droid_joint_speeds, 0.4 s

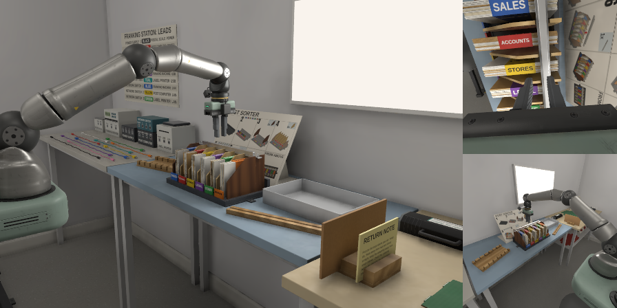R joints 12 57 38 52 -31 78 -75, 725 41 1001, 2 1 -100, 100 4 2, 22. Torso joints 526. Base. Camera -125 -1154 1238, 59 78 -21, 80 -60 0

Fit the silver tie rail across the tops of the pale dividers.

[0.39, -0.61, 0.17, 1.05, 0.13, -0.36, 0.20, 0.67, -0.001, 0.000, 0.000, 0.000]
